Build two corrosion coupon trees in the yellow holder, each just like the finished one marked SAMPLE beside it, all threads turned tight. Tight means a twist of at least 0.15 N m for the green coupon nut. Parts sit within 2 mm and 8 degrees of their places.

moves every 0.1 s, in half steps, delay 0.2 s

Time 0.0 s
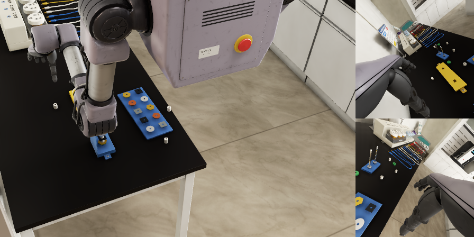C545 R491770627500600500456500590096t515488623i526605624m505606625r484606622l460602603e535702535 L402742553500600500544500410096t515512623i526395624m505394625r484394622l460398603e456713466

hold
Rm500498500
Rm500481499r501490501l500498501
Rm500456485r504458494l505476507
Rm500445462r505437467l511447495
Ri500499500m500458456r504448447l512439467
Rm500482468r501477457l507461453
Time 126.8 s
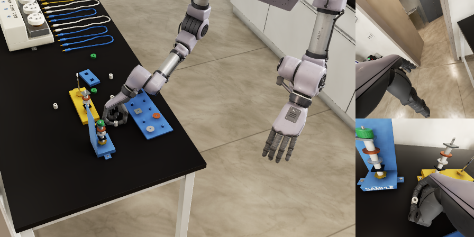C545 R453820565508590457401511504005t516531608i522558609m505543574r489540566l473538559e528748639 L586742478500600500554500584096t515512623i526395624m505394625r484394622l460398603e627743555

R500498500m500500497r500500497l500500498
R500488500t501504499m500500497l500500498
R500474500500498500500i500496498m500500497r500500497l500500498
R494442505m500500497l500500498
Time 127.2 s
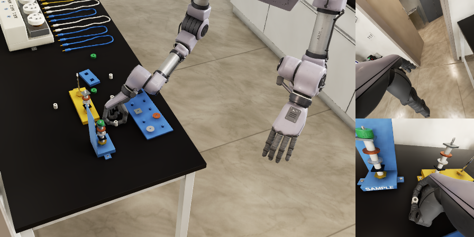C545 R453819565508590457401511504003t515532608i522557609m505544569r489540561l473538556e528748640 L586742478500600500554500584096t515512623i526395624m505394625r484394622l460398603e627743555

R484414513500500500500m500500497r500501498l500501498
R472408523
R461414534500500500500
R448422544m500501499r500501499l500501499
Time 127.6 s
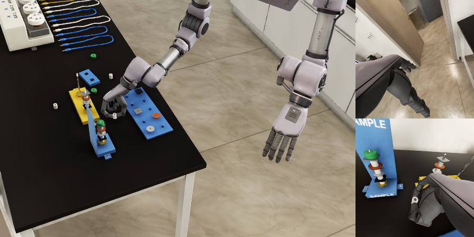C545 R451805567508590457401510504003t515532608i522556609m505544566r488541559l473538554e527747647 L586742478500600500554500584096t515512623i526395624m505394625r484394622l460398603e627743555

R442432552
R436442557501500502500
R429452562
R426462565498500501500
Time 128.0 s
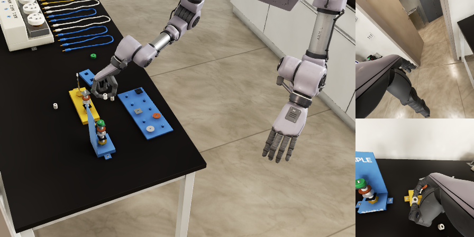C545 R439789577508590457401510504003t515532608i522557609m505544564r488542558l472539553e514743660 L586742478500600500554500584096t515512623i526395624m505394625r484394622l460398603e627743555

R425470566
R423480567
R426488565501500502500
R439498552
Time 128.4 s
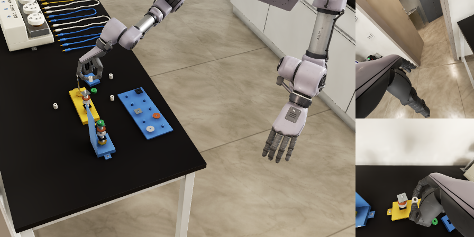C545 R423781591507590457400509503003t515532608i522556609m505545564r488542558l472539553e497731675 L586742478500600500554500584096t515512623i526395624m505394625r484394622l460398603e627743555

R456510541
R478516520
R494516505
R502510499
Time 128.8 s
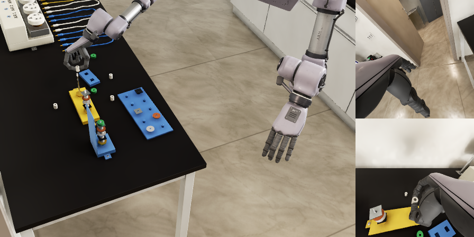C545 R411782602507590457400509503003t515532608i522557609m505545564r488542558l472539553e491724680 L586742478500600500554500584096t515512623i526395624m505394625r484394622l460398603e627743555

R502504499
hold
hold
R499502498500500503500
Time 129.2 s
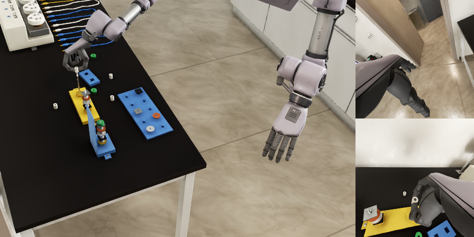C545 R411784602506590457400509504003t515532608i522557609m505545564r488542558l472539553e491725679 L586742478500600500554500584096t515512623i526395624m505394625r484394622l460398603e627743555

R499504498498500504500
R502506499
R501508502
R500510500
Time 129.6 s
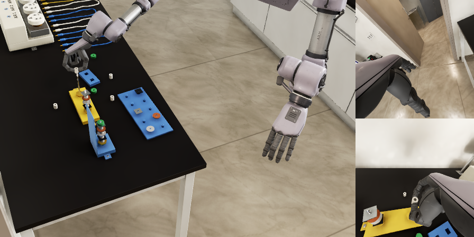C545 R411784601505590456400507503003t515532608i522557609m505545564r488542558l472539553e492726678 L586742478500600500554500584096t515512623i526395624m505394625r484394622l460398603e627743555

R500512500
R500520500
R500528500
R500540500
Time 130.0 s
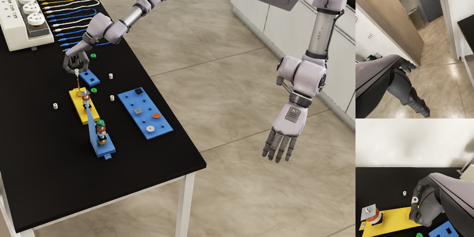C545 R411787601505590456400507503003t515532608i522557609m505545564r488542558l472539553e493728677 L586742478500600500554500584096t515512623i526395624m505394625r484394622l460398603e627743555

R500550500
R500554500501500502500
R500554500
R500556500
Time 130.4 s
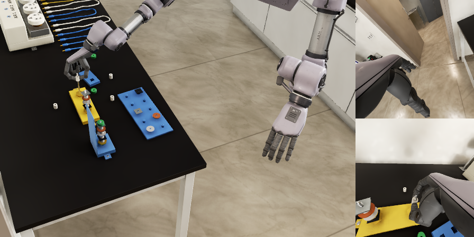C545 R411798601505590457400507503003t515532608i522556609m505545564r488542558l472539553e497733671 L586742478500600500554500584096t515512623i526395624m505394625r484394622l460398603e627743555

R500554500
R500542500
R500530500t502503500
R500520500t501501500i500499500
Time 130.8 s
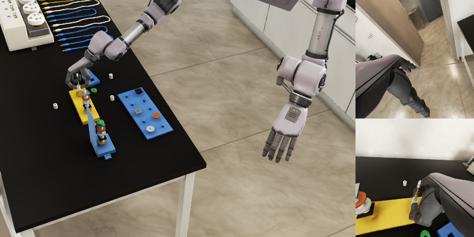C545 R411809601505590457400507503003t515532608i522557609m505545564r488542558l472539553e499736663 L586742478500600500554500584096t515512623i526395624m505394625r484394622l460398603e627743555

R500512500t500499500i500501500
R500506500
Rt499499499i500501499
Rt500499500i500501500
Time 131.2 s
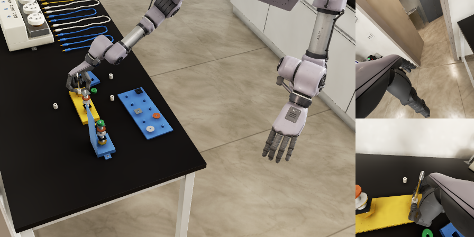C545 R411812601504590457400506503005t515531608i522558609m505545564r488542558l472539553e499737661 L586742478500600500554500584096t515512623i526395624m505394625r484394622l460398603e627743555

Rt500497500i500503500
Rt500494500i501508500m500499503r500499502l500499502
Ri501508500m500499506r500499505l500499504
Rt500497500m500499507r500499506l500499505
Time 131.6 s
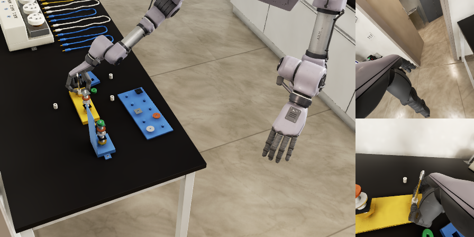C545 R411812601504590457400506503010t515528608i522561609m505544565r488542558l473539553e499737661 L586742478500600500554500584096t515512623i526395624m505394625r484394622l460398603e627743555

R500496500m500500506r500499505l500499504
R500474500m500500504r500499503l500499503
R498450501r500500502
R498426501l500500501
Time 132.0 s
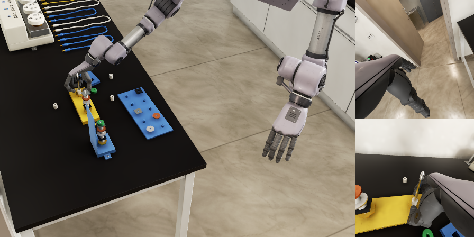C545 R411810601504590457400506504015t515525608i523567609m505543573r489540565l473538558e499736662 L587742478500600500554500584096t515512623i526395624m505394625r484394622l460398603e627743555

R500412500
R500406500
R506408501499498498500t500498500i500502500
R536432507499492498500t500495500i500506500
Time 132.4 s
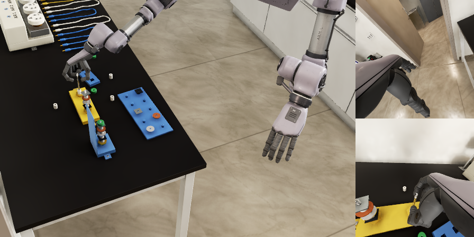C545 R411792601504590457400506504015t515525608i523567609m505543574r489540566l473537559e495730674 L586742478500600500554500584096t515512623i526395624m505394625r484394622l460398603e627743555

R570462513500486500500t500494501
R591494517500484500500i500504500
R596516517499482498500t500498500i500502500
R596530517499482498500
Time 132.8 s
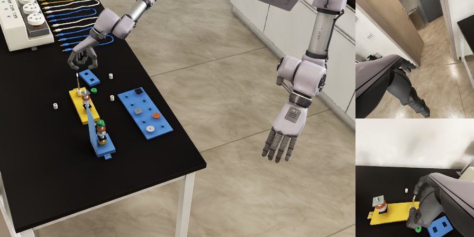C545 R424782604507590458400506496023t515520609i523573609m505543574r489540566l473537559e495721689 L586742478500600500554500584096t515512623i526395624m505394625r484394622l460398603e627743555

R595536518500484497500
R594540517500484497500
R589542515499482498500
R591546517499482498500
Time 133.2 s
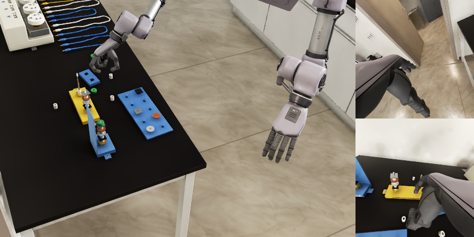C545 R444789608513590459402507484024t515519608i523574609m505543574r489540566l473537559e507722697 L586742478500600500554500584096t515512623i526395624m505394625r484394622l460398603e627743555

R586548518499484498500
R582554516500484500500
R575560514500484500500
R556556509499488498500
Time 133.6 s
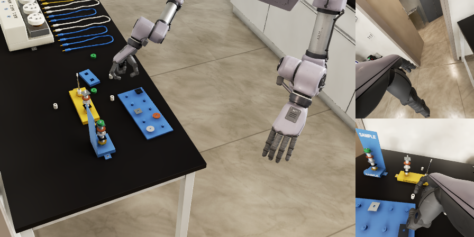C545 R464800611518590461404507472024t515519608i523574609m505543574r489540566l473537559e524726699 L586742478500600500554500584096t515512623i526395624m505394625r484394622l460398603e627743555

R533550506500490497500
R513536503
R503522500500498500500
R500510500
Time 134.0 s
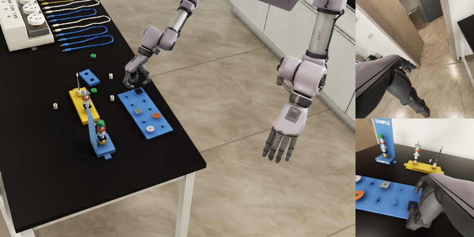C545 R472811613522590462407507465024t515519608i523574609m505543574r489540566l473537559e533730696 L586742478500600500554500584096t515512623i526395624m505394625r484394622l460398603e627743555

hold
hold
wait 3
R500510500
R500520500t500503500i500499500
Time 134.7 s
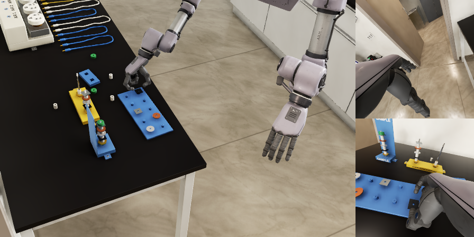C545 R472812613521590462407507464024t515519608i523574609m505543574r489540566l473537559e533731695 L586742478500600500554500584096t515512623i526395624m505394625r484394622l460398603e627743555

R500522500t500506500i499495500
R500516500i499492500
R500510500i499495500
Ri499495500
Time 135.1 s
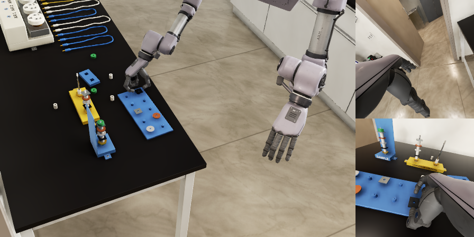C545 R472816613522590462407507464019t515523608i523571609m505543574r489540566l473537559e534733693 L586742478500600500554500584096t515512623i526395624m505394625r484394622l460398603e627743555

R500500500i499496500
Rt500501500
Rt500503500
Rt500504500
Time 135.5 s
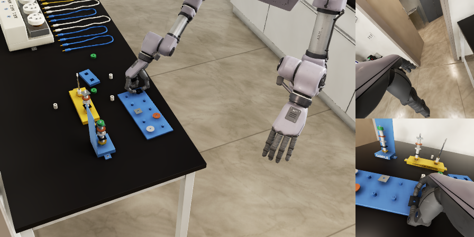C545 R472816613521590462407507464012t515526608i522564610m505543574r489540566l473537559e534733692 L586742478500600500554500584096t515512623i526395624m505394625r484394622l460398603e627743555

Rt500501499i500498499
Rt501502499i500496498m500500497r500500497l500500498
R500500500
R500490500t501504499i500495498m500500497r500500497l500500497
R497474500t500503499i500496499m500500497r500500497
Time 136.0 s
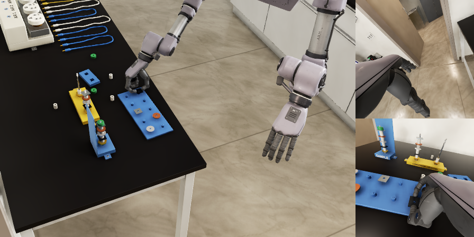C545 R472816613521590462407507464012t516526608i522563609m505543572r489540563l473538558e534733692 L586742478500600500554500584096t515512623i526395624m505394625r484394622l460398603e627743555

R475450497i500497499m500500497l500500498
R448434490500498500500r500501498l500501498
R430434487500496500500
R421440485500496500500
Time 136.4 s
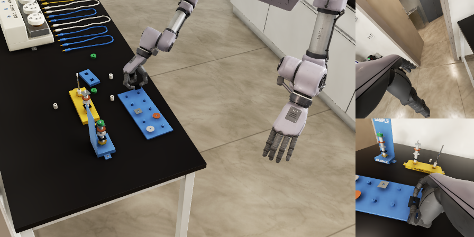C545 R467807612522590462407507464012t515526608i522563610m505543568r489541560l473538555e526729697 L587742478500600500554500584096t515512623i526395624m505394625r484394622l460398603e627743555

R415448484
R414454482500498500500
R411456482500496500500
R406458483
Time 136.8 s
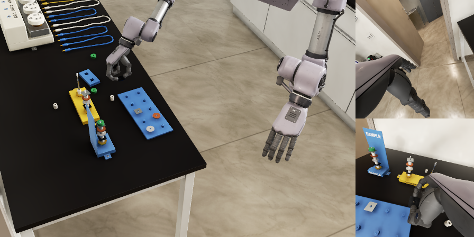C545 R449795608523590463408508462012t515526608i522563610m505543568r488541560l473538554e507721698 L586742478500600500554500584096t515512623i526395624m505394625r484394622l460398603e627743555

R408462485501498502500
R409464483501498502500
R408468482498498501500
R408472485498498501500
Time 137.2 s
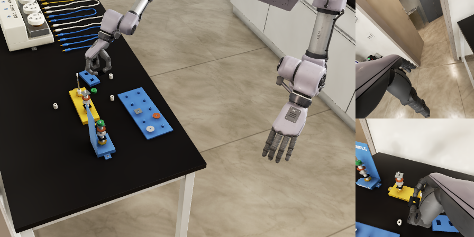C545 R429787605524590464409508460012t515526608i522563610m505543568r488541560l473538554e491715692 L586742478500600500554500584096t515512623i526395624m505394625r484394622l460398603e627743555

R422484486501498502500
R444496488
R472510494
R492514499500500500500i500496499m500501499
